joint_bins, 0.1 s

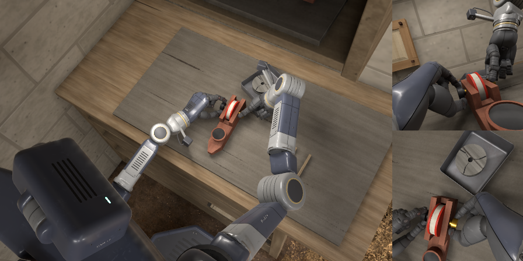R joints 1 68 -50 30 72 -84 40, 581 22 60, -63 53 -56, 68 4 -73, 10, tips 16 30 124, 15 64 125, 7 45 63, -11 43 56, -22 42 50. L joints 76 -2 -76 93 66 -20 -46, 569 103 59, 63 -45 -63, -73 -7 -68, 12, tips 16 -28 124, 16 -66 126, 7 -45 63, -10 -43 56, -22 -42 51. Torso joints 575. Base. Camera 96 -312 1165, 28 35 -89, 56 -82 -14

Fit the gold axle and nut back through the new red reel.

128 128 128 128 128 128 128 32 128 127 128 128 129 128 128 128 128 128 128 128 128 128 128 128 128 128 128 128 128 128 38 128 129 128 128 126 128 128 128 128 128 128 128 128 128 128 128 128 128 128
